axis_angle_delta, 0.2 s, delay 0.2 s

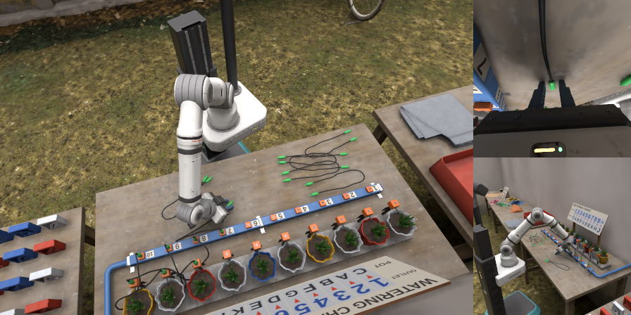R 455 -226 16, -7 62 -78, -99 -11 0, 24. Base. Camera 802 -364 969, -45 26 -85, 56 83 -5

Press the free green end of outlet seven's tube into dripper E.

position: 0.0 0.0 0.0; gripper: 0.0
base: 0.0 0.0 0.0
